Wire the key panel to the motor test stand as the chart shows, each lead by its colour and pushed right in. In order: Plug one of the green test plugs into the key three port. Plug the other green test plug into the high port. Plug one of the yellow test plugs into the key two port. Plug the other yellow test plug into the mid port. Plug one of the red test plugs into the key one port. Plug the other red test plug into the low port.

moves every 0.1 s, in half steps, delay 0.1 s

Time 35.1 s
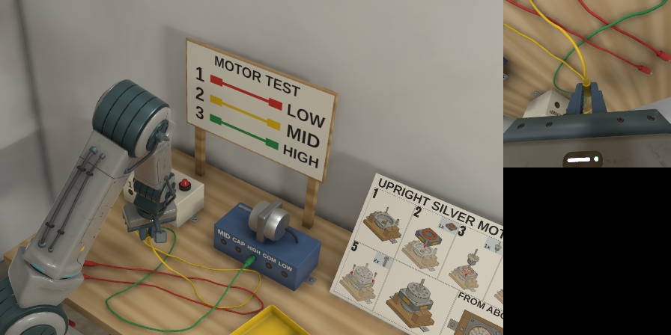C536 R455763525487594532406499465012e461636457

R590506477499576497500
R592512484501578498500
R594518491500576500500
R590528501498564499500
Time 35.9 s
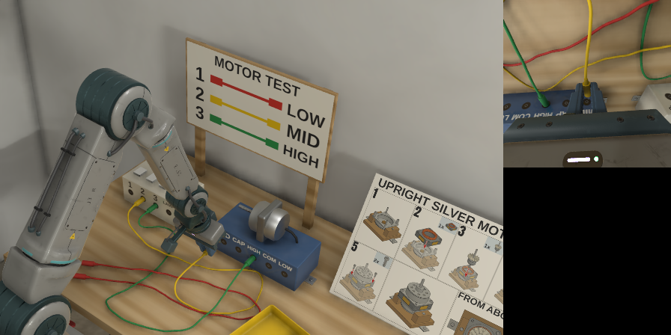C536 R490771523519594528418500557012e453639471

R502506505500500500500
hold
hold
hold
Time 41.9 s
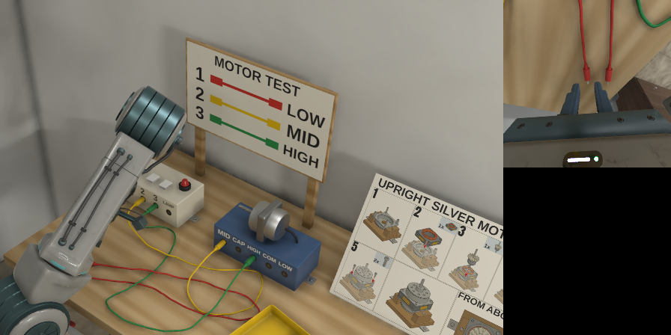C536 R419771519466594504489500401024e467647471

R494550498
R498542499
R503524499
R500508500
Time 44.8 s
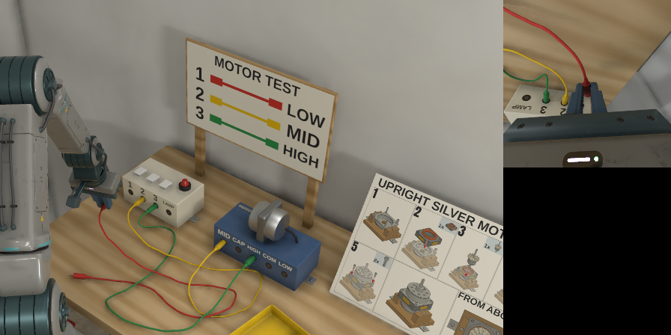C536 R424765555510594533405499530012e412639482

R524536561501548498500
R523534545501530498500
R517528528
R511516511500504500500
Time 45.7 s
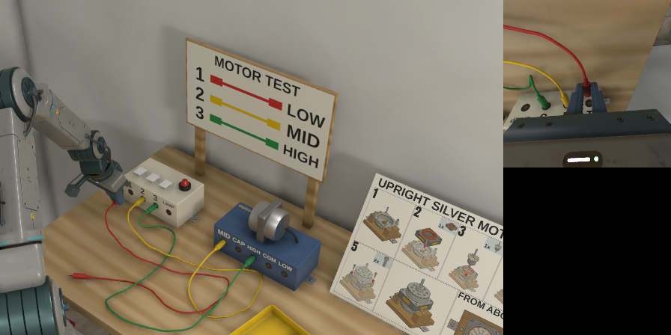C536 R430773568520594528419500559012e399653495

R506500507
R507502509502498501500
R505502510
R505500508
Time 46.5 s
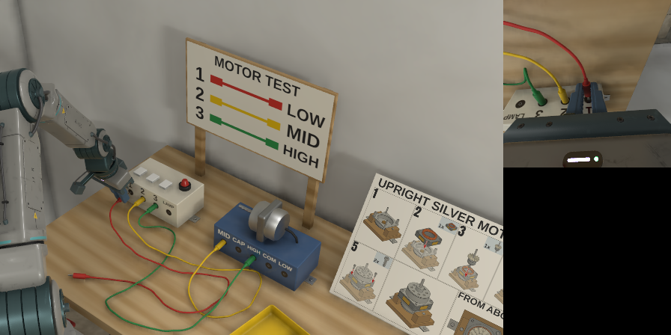C536 R432773571520594529418500558012e402655497

R507498509
R508498512
R510500513
R510500513
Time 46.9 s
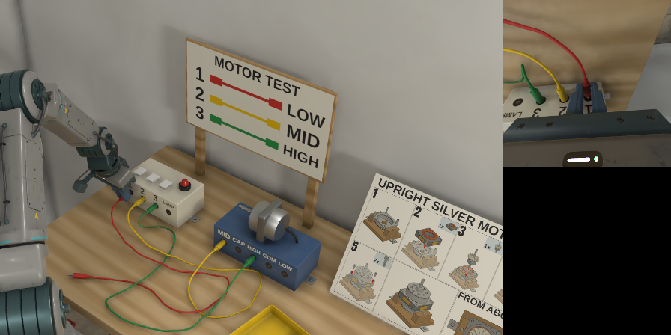C536 R433773573520594528418500558012e403655498

R511500515
R512500518
hold
R506500511
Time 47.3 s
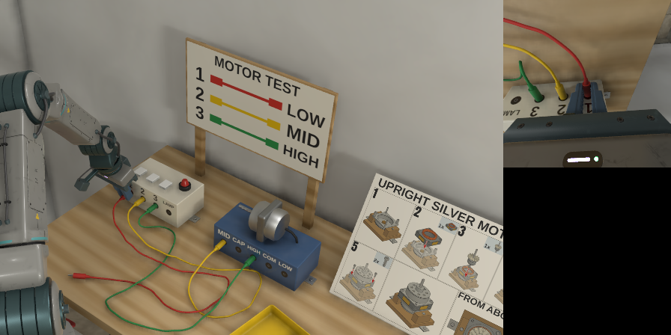C536 R434773574519594528418500558012e404656499

R509500510503500499500
R506500511
hold
R504500506
R500500500
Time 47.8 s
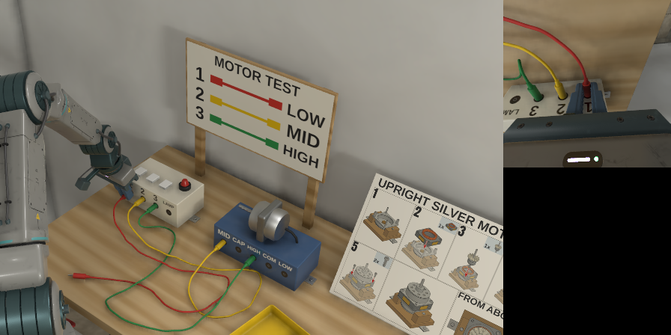C536 R434773574519594527419500558012e404656499

R499500497
hold
hold
R501500498500500500512
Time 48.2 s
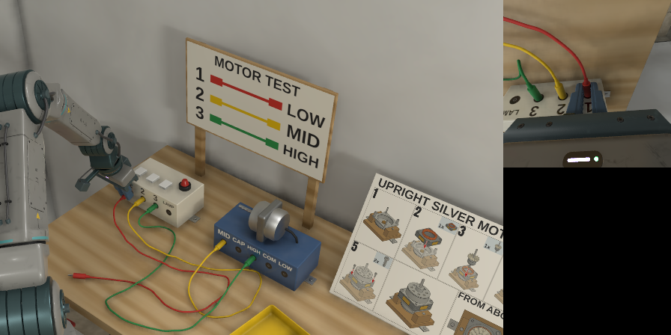C536 R434773574520594529418499558012e403656499

hold
hold
R500498500
hold
hold
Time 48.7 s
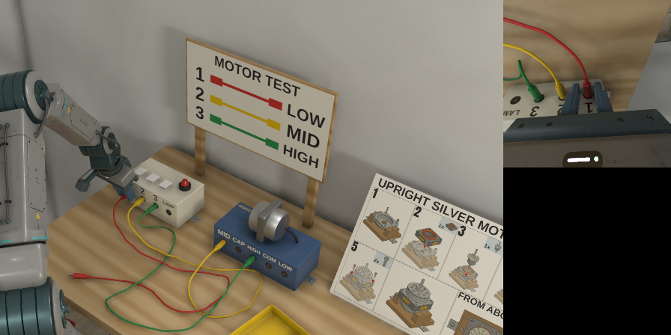C536 R434773574520594529418499558024e403656498

hold
hold
R492482486498498499500
R484464470499492497500
R475456443501468498500
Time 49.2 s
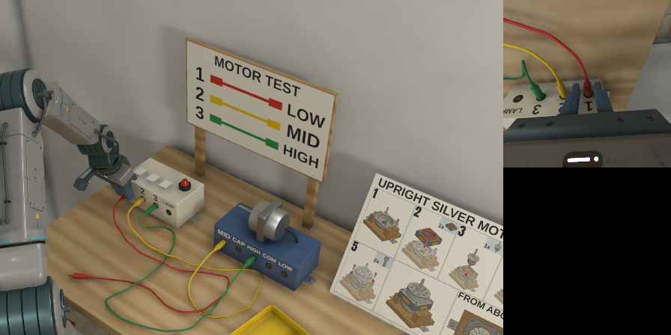C536 R433771572520594528418500557024e403655497

R474464419499440502500
R477474410497424501500
R477484411497420501500
R474492417499418502500e609464446
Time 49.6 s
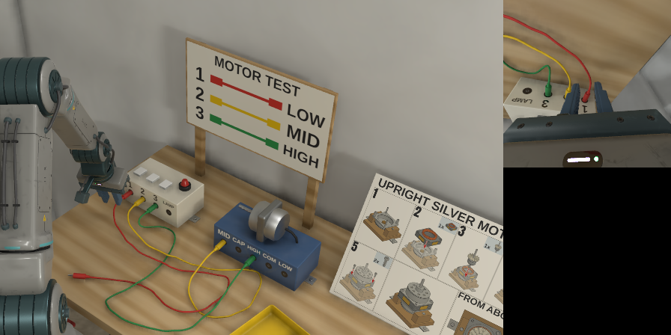C536 R427764555506594534401501516024e414641485

R480496419499418502500e605476451
R482498420499418502500e602488454
R481500422499420502500e600496458
R483500423499420502500
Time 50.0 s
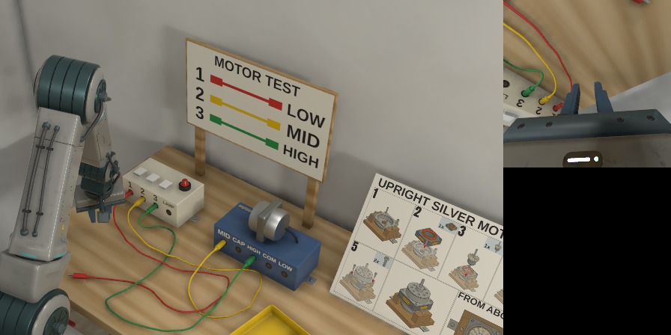C536 R422763538486594531410501457024e435635474

R483502423499418502500
R481506422499416502500
R481510422499418502500
R483518427497424501500
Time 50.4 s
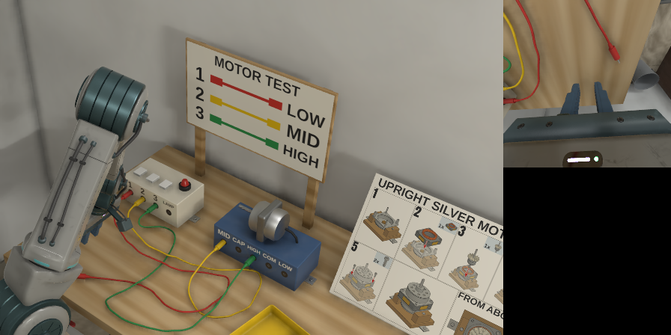C536 R419764521471594517451501413024e453636466

R486524437497434501500
R490530455500456500500
R495532474500476500500
R497522490
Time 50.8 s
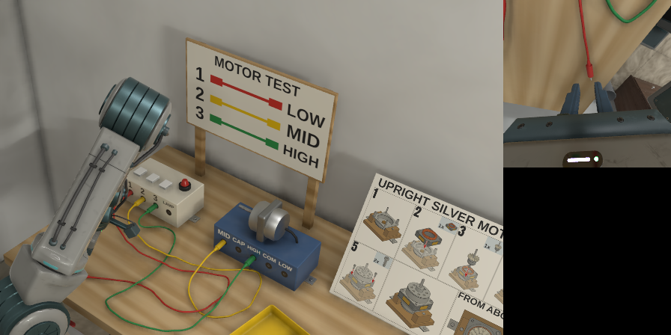C536 R416769509466594504490500400024e462640466

hold
R500500500500500500500
hold
R500502500
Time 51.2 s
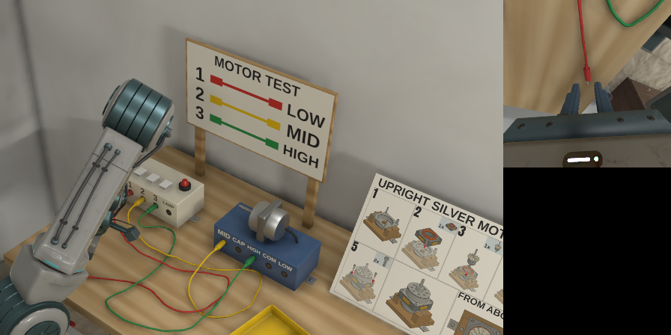C536 R416771508466594502493500400024e463642469

R499520497500498500500
R496540494
R497548497
R499542497
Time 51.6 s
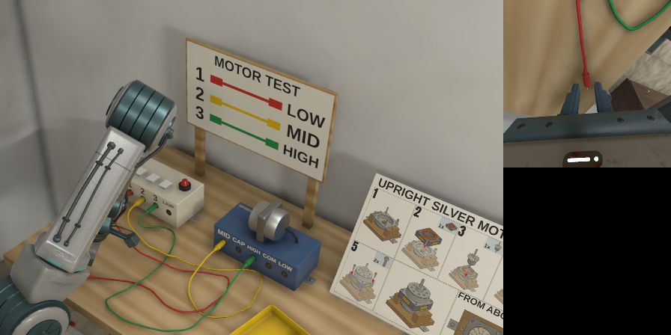C536 R415777508466594502494500400024e463645472

R501524498
R500508500
hold
hold
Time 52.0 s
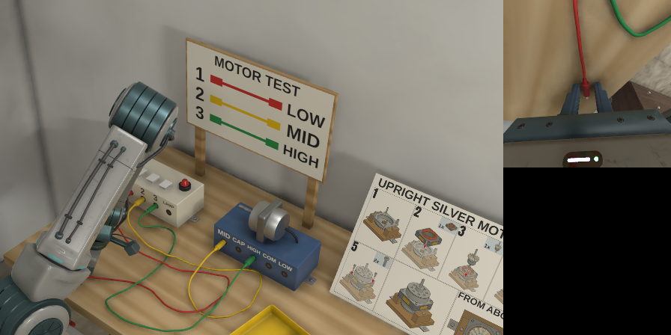C536 R415781508466594502494500400023e463649477

R502500501500500500477
hold
hold
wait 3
R500478500
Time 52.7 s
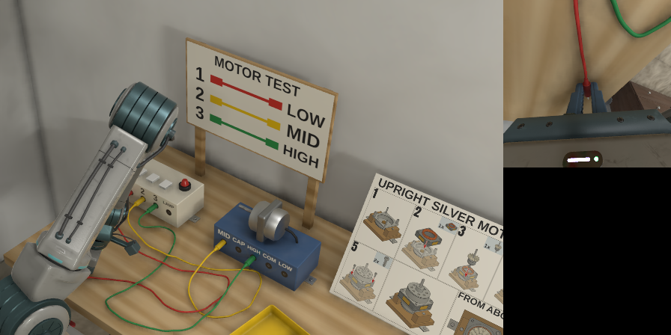C536 R415781508466594502494500400012e464649477

R506454500500504500500
R534434494502520501500
R567428488502538501500
R596442484499554502500
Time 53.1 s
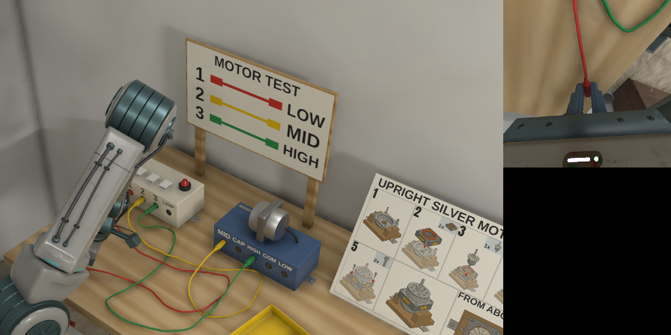C536 R418773508467594504488500401012e464643468

R615462480499564502500
R623480481499568502500
R626488478500570500500
R626496480500572500500
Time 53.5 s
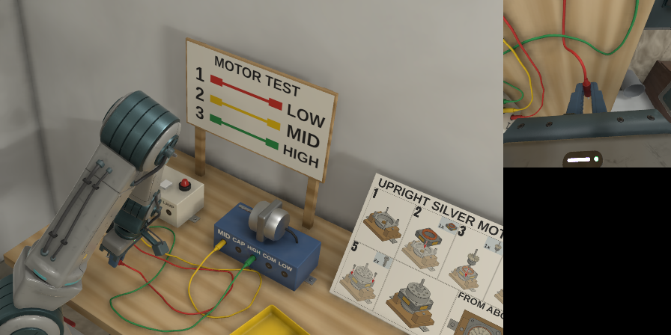C536 R441763504471594519446500416012e467636446

R625498478500572500500
R626500478498570499500
R626500478499570497500
R624502480499572497500
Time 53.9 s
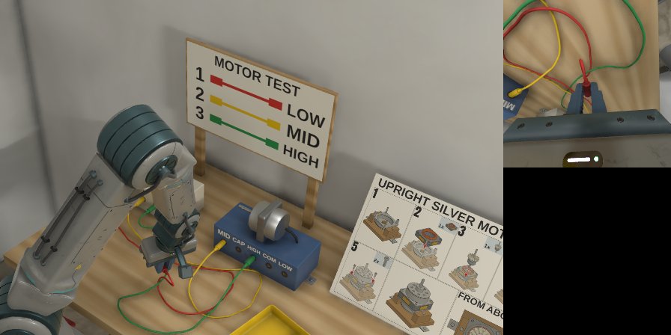C536 R468763499484594531411499455012e469634435

R624502480500572500500
R625504482500570500500
R624508484498568499500
R623514492499566497500
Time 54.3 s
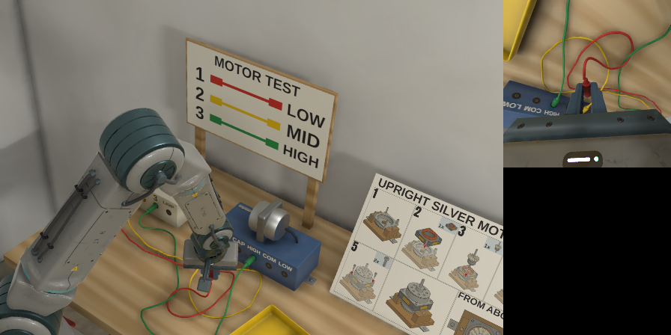C536 R495763495502594535400499507012e470635434

R620520500499562497500
R604530508498550499500
R581534517498536499500
R552532520499520497500
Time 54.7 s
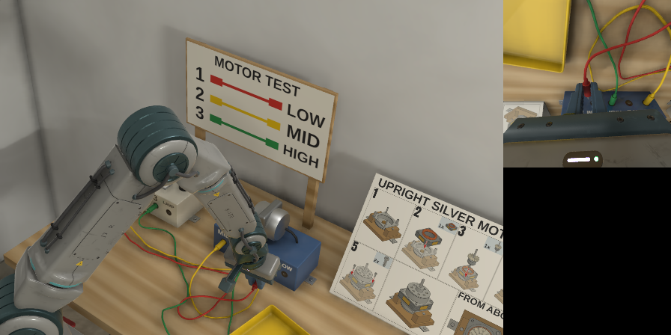C536 R520767495516594530413499549012e474640444

R527526519
R510514513
R502504505500500500500
hold
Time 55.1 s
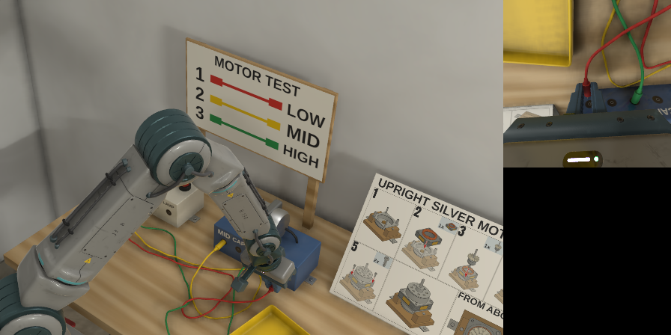C536 R528773499520594528418500557012e478645451

hold
hold
R502500505
R503498508
R505498510
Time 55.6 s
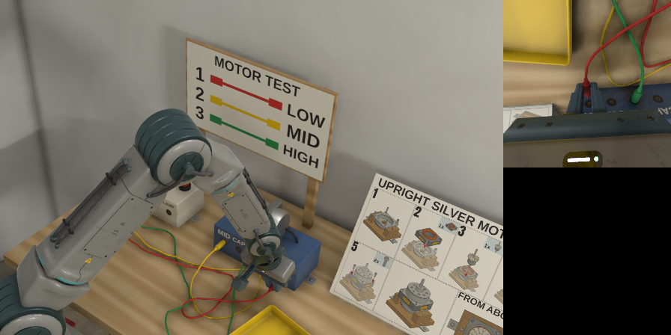C536 R528773499519594528418500557012e478646452

R506498511
R507500509
R505500508
R507500509
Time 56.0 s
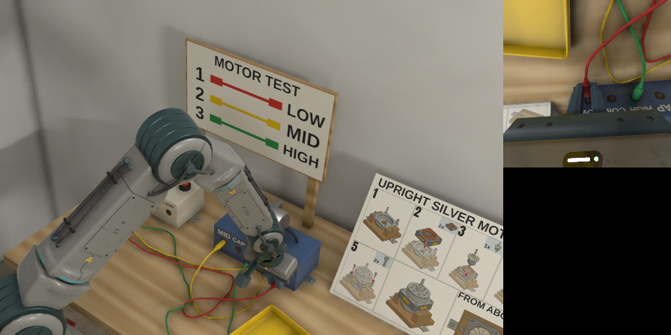C536 R529773501519594528418500557012e479646453

R506500511
R507500509
R506500511
R508500512
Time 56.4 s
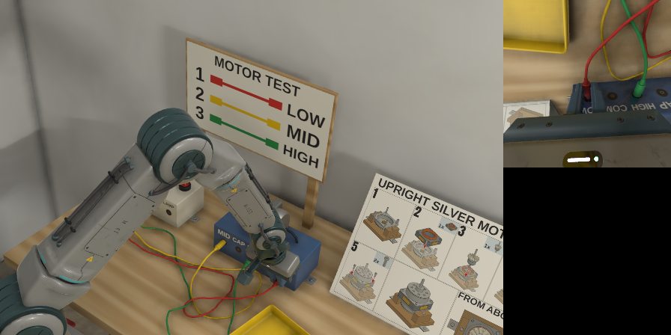C536 R530773503519594528418500557012e479647455

R509500514
R509500514
R511500517
R512500518
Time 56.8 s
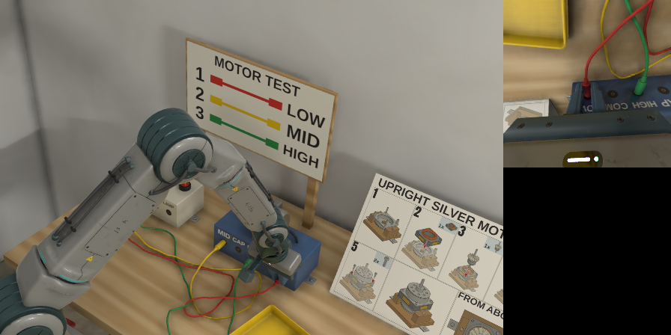C536 R531773504519594527418500557012e479648456

R512500518
hold
R508500512503500497500
hold
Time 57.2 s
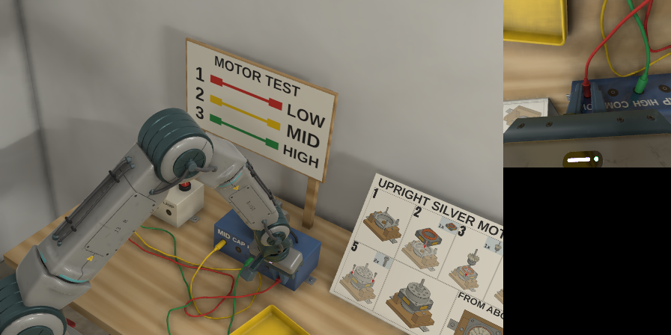C536 R532773505518595527418500557012e479648457

hold
R505500508
R500500500
R497500497
hold
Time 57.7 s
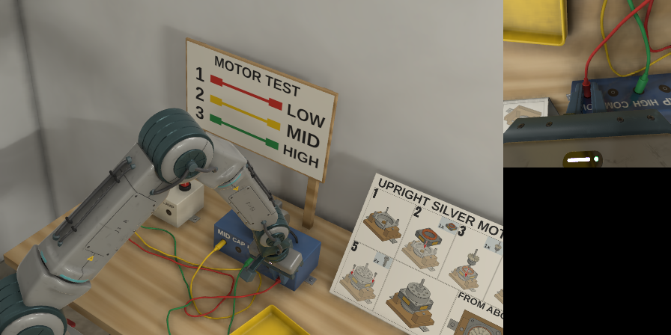C536 R532773505519594528418500558012e479648456

hold
R498500499500500500512
hold
hold
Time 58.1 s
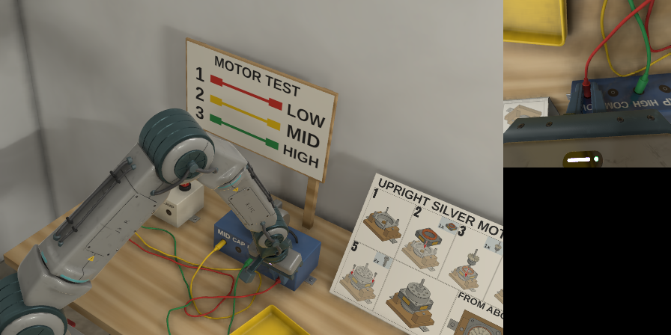C536 R532773505520594528418500558015e479648456

hold
hold
hold
R492484493500500500531
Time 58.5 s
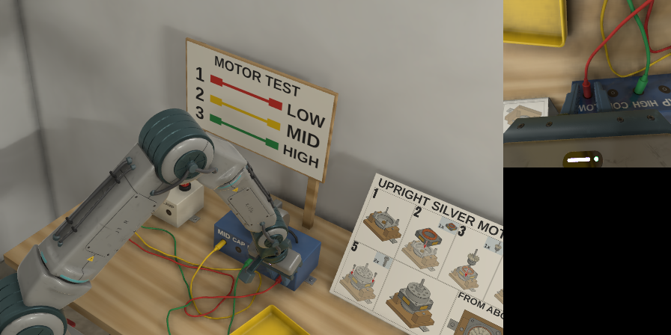C536 R531773505520594528418500558024e479648456

R483466483e470472488
R468442472
R454424469
R443412469
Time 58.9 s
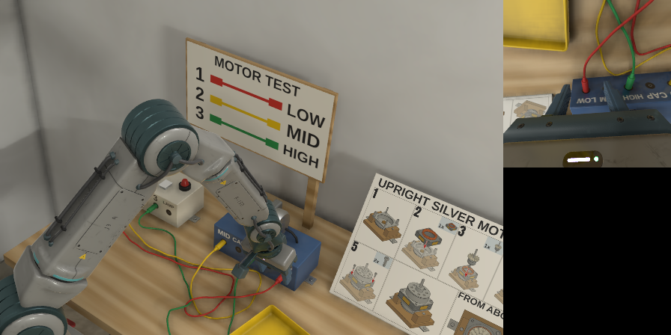C536 R527764500520594528418500558055e473642453

R434410472
R430410475499500502500
R430410475
R430412475
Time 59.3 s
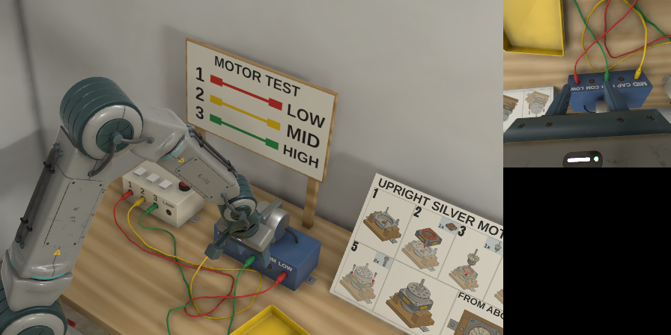C536 R512745494520594528418500558055e454629444

R431414478
R439424480
R448438484
R463456490
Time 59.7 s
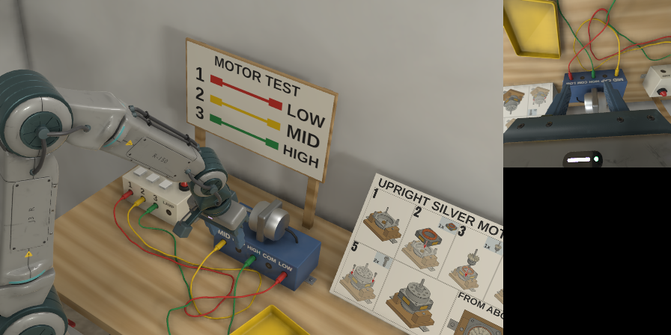C536 R499728490520594528418500558055e432621434

R476470495
R490486498
R498496499
hold
